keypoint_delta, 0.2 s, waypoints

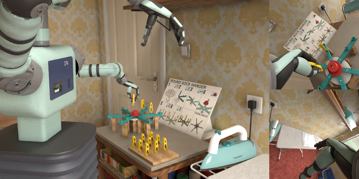R 73 29 760, 0 100 0, 98 0 -20, 81, tips 13 -10 103, 18 89 104, 3 90 105. L -20 373 1529, 0 100 -1, -94 0 -34, 7, tips 13 -30 105, 18 -50 105, 4 -50 105. Base. Camera 567, -1 20 98, 100 3 0

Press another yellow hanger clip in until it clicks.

R501500499499501501499501501 L462526546508500503492500505t502483493i499512496m500506497
